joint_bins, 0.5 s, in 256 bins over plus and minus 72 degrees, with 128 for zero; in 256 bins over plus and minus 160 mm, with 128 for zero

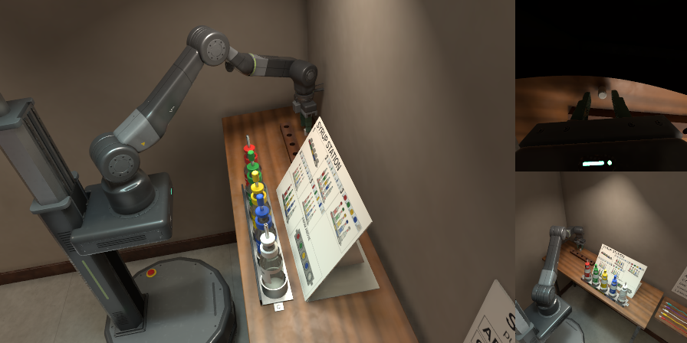R joints -27 66 46 0 67 18, 702 258 39, 0 0 -100, 16 -99 0, 38. Torso joints 501. Base. Camera 425 -963 892, 4 76 -65, 98 -15 -11

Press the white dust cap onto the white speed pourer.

128 131 128 128 125 128 88 128 128 128 128
